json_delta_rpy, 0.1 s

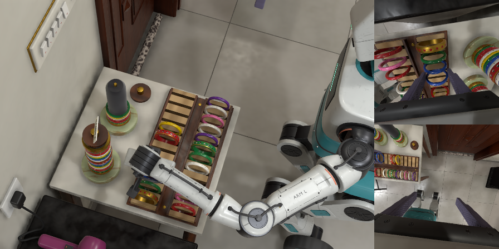R 408 -108 397, 0 0 -100, 0 -100 0, 128. L 546 364 59, 2 -34 -94, 100 4 0, 70. Base. Camera 337 941 1531, 10 -45 -89, -94 -33 6

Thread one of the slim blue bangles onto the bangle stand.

{"left": {"position": {"x": 1.0, "y": -1.8, "z": 11.3}, "rotation": {"roll": 2.5, "pitch": -1.4, "yaw": -1.7}, "grip": 0.48}}
